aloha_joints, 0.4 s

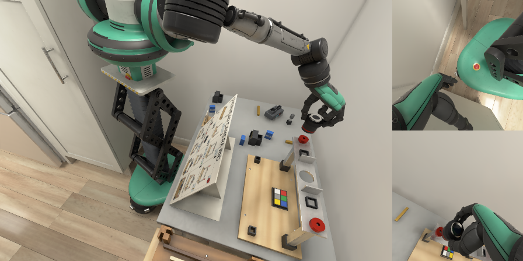R joints 65 138 -87 118 62 -51 72, 153 -674 1113, -1 -1 -100, 29 -96 0, 44, tips 14 16 124, 24 76 125, 6 75 125, -10 43 56, -22 42 51. L joints 0 8 -3 20 31 -27 -38, 70 270 516, -64 5 -76, -74 23 64, 96, tips 15 12 123, 21 -106 124, 4 -106 125, -13 -107 122, -28 -104 102. Torso joints 411. Base. Camera -420 -652 1484, 54 44 -72, 65 -76 3
[-0.005, 0.139, -0.057, 0.358, 0.549, -0.464, -0.666, 1.00, 0.015, 0.012, 0.123, 0.021, -0.106, 0.124, 0.004, -0.106, 0.125, -0.013, -0.107, 0.122, -0.028, -0.104, 0.102, 1.140, 2.408, -1.521, 2.062, 1.083, -0.893, 1.251, 0.46, 0.014, 0.016, 0.124, 0.024, 0.076, 0.125, 0.006, 0.075, 0.125, -0.010, 0.043, 0.056, -0.022, 0.042, 0.051, 0.411, 0.000, 0.000, 0.000]

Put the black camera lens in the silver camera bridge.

[0.001, 0.138, -0.057, 0.347, 0.553, -0.460, -0.672, 1.00, 0.015, 0.012, 0.123, 0.021, -0.106, 0.124, 0.004, -0.106, 0.125, -0.013, -0.107, 0.122, -0.028, -0.104, 0.102, 1.169, 2.547, -1.705, 1.903, 1.267, -0.595, 0.832, 0.31, 0.016, 0.046, 0.116, 0.022, 0.060, 0.122, 0.005, 0.060, 0.121, -0.010, 0.043, 0.055, -0.021, 0.042, 0.051, 0.411, 0.000, 0.000, 0.000]
